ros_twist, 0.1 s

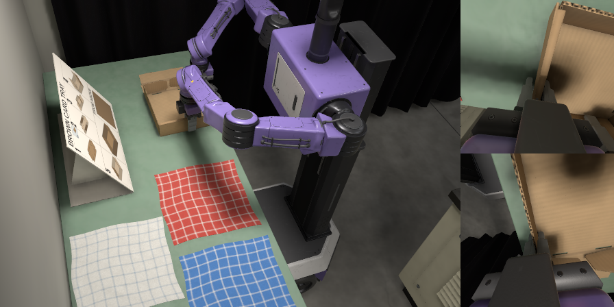R 318 -317 22, 0 -1 -100, 100 3 0, 6. L 395 -159 24, -1 1 -100, 4 -100 -1, 21. Base. Camera 706 937 1185, -26 -60 -75, -94 33 7

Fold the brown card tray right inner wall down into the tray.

right_twist: {linear: {x: 0.000, y: 0.000, z: 0.000}, angular: {x: 0.00, y: 0.00, z: 0.00}}
right_gripper: {position: 0.000}
left_twist: {linear: {x: 0.004, y: 0.011, z: 0.000}, angular: {x: -0.24, y: -0.07, z: 0.00}}
left_gripper: {position: 0.009}
cmd_vel: {linear: {x: 0.000, y: 0.000}, angular: {z: 0.00}}
